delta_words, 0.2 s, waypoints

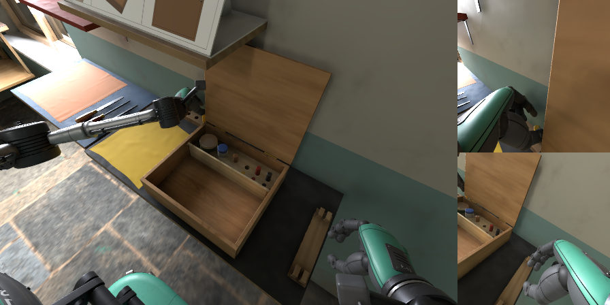R 207 412 110, -17 96 24, 42 -15 90, 26, tips 15 26 124, 24 67 126, 7 67 125, -10 40 66, -21 39 59. L -78 477 574, 50 78 38, 42 17 -89, 12, tips 15 -27 125, 15 -66 126, 6 -43 74, -10 -40 66, -21 -39 60. Base. Camera 566, 2 78 62, 100 -3 0

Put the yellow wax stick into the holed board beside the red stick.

R right 0 open 1t500500500i500500500m500500500r500500500l500500500 L right 1 down 9 away 1 tipaway 1 ccw 1 close 1t500500500i499500499m500500500r500500500l500499499 B500500500
